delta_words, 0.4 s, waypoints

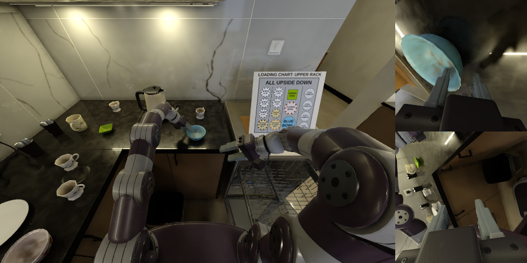R 118 424 325, -73 64 25, 62 77 -17, 50. L -62 577 637, 52 84 18, -80 39 46, 40. Base. Head 0 43. Camera 1466, 0 68 73, 100 0 0

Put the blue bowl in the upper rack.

R right 0 L right 1 down 1 tipaway 0 close 40 B500500500
